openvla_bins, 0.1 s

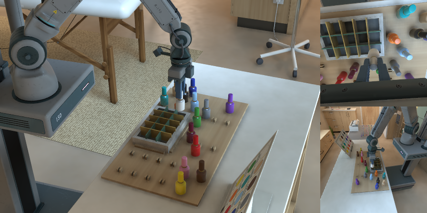R 71 -46 1669, 2 83 56, 40 -52 76, 16. Base. Camera 1043, -3 -83 -56

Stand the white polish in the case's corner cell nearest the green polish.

128 128 130 128 128 128 1 128 128 128
